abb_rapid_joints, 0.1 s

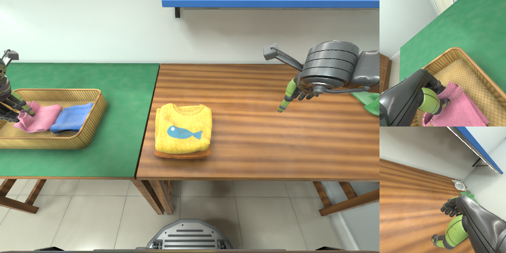R joints 120 60 -114 127 -119 92 -72, 461 -292 155, 13 -2 -99, 75 -66 11, 60, tips 15 9 124, 21 84 125, 4 84 125, -12 85 122, -28 87 109. L joints 104 61 -123 58 80 -72 92, 514 611 41, 6 -19 -98, 0 -98 19, 3, tips 15 -32 125, 21 -51 126, 2 -50 127, -12 -47 122, -28 -49 109. Torso joints 305. Base. Head 0 52. Camera 97 1 487, 62 0 -78, 0 -100 0
T_ROB_R: MoveAbsJ [120.4,59.6,-114.0,126.6,-119.3,91.5,-72.4], vmax, fine, tool0;
T_ROB_R: g_MoveTo 60.1;
T_ROB_R: Set_thumb [15.1,9.2,124.2];
T_ROB_R: Set_index [21.0,84.2,125.1];
T_ROB_R: Set_middle [4.3,84.5,125.1];
T_ROB_R: Set_ring [-12.1,84.5,122.0];
T_ROB_R: Set_little [-27.7,86.7,109.1];
T_ROB_L: MoveAbsJ [104.5,61.2,-123.1,58.3,79.8,-72.2,92.1], vmax, fine, tool0;
T_ROB_L: g_MoveTo 3.3;
T_ROB_L: Set_thumb [15.4,-32.1,124.7];
T_ROB_L: Set_index [21.4,-51.1,125.9];
T_ROB_L: Set_middle [2.4,-49.7,126.8];
T_ROB_L: Set_ring [-12.3,-47.2,121.8];
T_ROB_L: Set_little [-27.7,-49.0,108.9];
Set_torso [304.8];
Set_base [0.0,0.0,0.0];
Set_head [-0.1,51.5];

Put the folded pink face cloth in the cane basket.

T_ROB_R: g_MoveTo 60.2;
T_ROB_R: Set_thumb [15.1,8.8,124.4];
T_ROB_R: Set_index [21.0,84.5,125.2];
T_ROB_R: Set_middle [4.2,84.8,125.3];
T_ROB_R: Set_ring [-12.6,83.8,121.7];
T_ROB_R: Set_little [-27.5,86.6,109.0];
T_ROB_L: MoveAbsJ [103.7,61.0,-123.1,57.8,79.7,-71.6,92.2], vmax, fine, tool0;
T_ROB_L: g_MoveTo 0.5;
T_ROB_L: Set_thumb [20.3,-75.3,102.4];
T_ROB_L: Set_index [18.0,-24.6,111.7];
T_ROB_L: Set_middle [5.5,-35.4,118.4];
T_ROB_L: Set_ring [-12.2,-47.0,121.7];
T_ROB_L: Set_little [-27.8,-49.0,108.9];
Set_base [0.0,-0.2,0.0];
Set_head [0.1,51.5];
